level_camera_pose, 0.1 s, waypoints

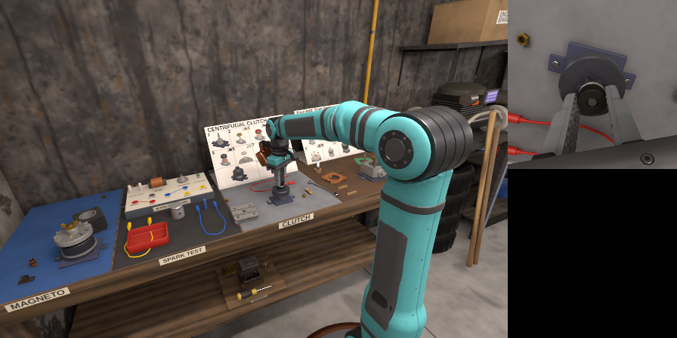R 77 494 937, 0 100 0, -66 0 -76, 27. Base. Camera 583, -3 42 91, 100 6 0
R519624484500600500434500424027 B500500500

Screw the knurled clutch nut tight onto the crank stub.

R519624484500600500421500439017 B500501500
